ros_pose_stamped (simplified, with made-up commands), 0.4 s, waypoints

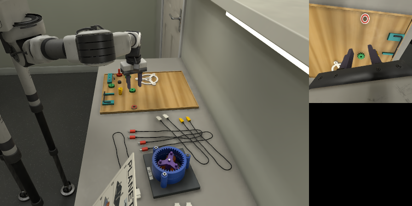R 609 104 86, 0 0 -100, -95 -33 0, 43. Base. Camera 587 -802 641, 11 80 -59, 99 -12 2
pose: {position: {x: 0.6093, y: 0.1043, z: 0.0864}, orientation: {x: 0.814, y: -0.581, z: 0.000, w: 0.001}}
gripper: {position: 0.0429}
base: {forward: 0.0000, left: 0.0000, turn_left: 0.000}

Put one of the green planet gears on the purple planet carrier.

pose: {position: {x: 0.6000, y: 0.1679, z: 0.0683}, orientation: {x: 0.868, y: -0.496, z: 0.001, w: -0.002}}
base: {forward: -0.0005, left: 0.0000, turn_left: 0.000}
